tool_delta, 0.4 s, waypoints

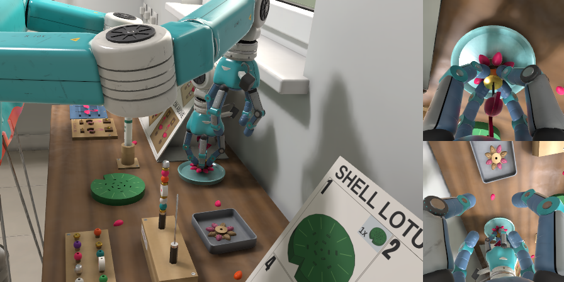R 63 297 783, 0 100 0, -79 0 62, 59, tips 0 -36 123, 37 0 123, 0 37 123, -37 0 123. L 20 465 968, 1 100 0, 100 -1 -7, 15, tips 0 14 123, 15 0 123, 0 -15 123, -14 0 122. Base. Camera 507, 3 39 92, 100 -9 0

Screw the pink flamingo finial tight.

R500500501500500500499t500500500i500500500m500500500r500500500 L499500503500499603485t500488494i485500492m500516492r516500491 B500500499
